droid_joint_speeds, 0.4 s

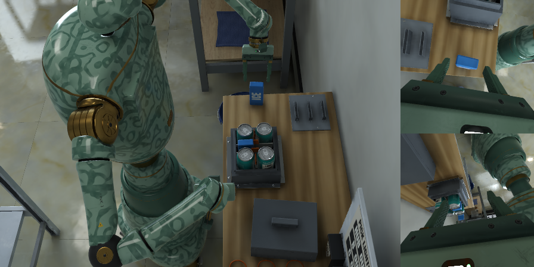R joints 22 62 -28 122 119 -97 -27, 333 -234 214, -7 51 -86, -99 -13 0, 84. L joints 61 66 -86 97 123 -61 -55, 405 283 131, 1 -53 -85, -100 -4 1, 74. Torso joints 445. Base. Camera 500 -828 1397, -17 55 -82, 98 16 -10

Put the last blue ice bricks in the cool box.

[0.00, 0.00, 0.00, 0.00, 0.00, 0.00, 0.00, 0.23, -0.09, -0.12, -0.01, -0.08, -0.08, 0.12, -0.05, 0.33, 0.000, 0.000, 0.000, 0.000]
